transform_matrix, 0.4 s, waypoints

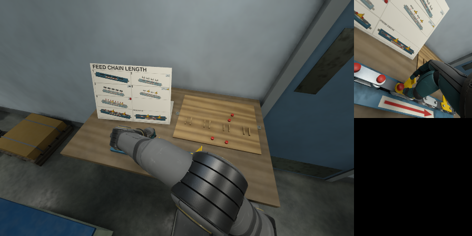R 306 371 942, 0 1 -100, 95 -32 0, 16, tips 12 20 104, 13 60 105, 6 36 61. Base. Head 13 50. Camera 14 177 1503, 62 14 -77, 23 -97 0
matrix: 0.316 0.949 0.001 0.306 0.949 -0.316 0.008 0.371 0.008 -0.002 -1.000 0.942; gripper: 0.016; thumb: 0.012 0.020 0.104; index: 0.013 0.060 0.105; middle: 0.006 0.036 0.061
base: 0.000 0.000 0.000
head: 0.229 0.877

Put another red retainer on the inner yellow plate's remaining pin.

matrix: 0.716 0.698 0.005 0.366 0.698 -0.716 0.007 0.297 0.009 -0.002 -1.000 0.947; thumb: 0.012 0.019 0.105; middle: 0.006 0.036 0.062
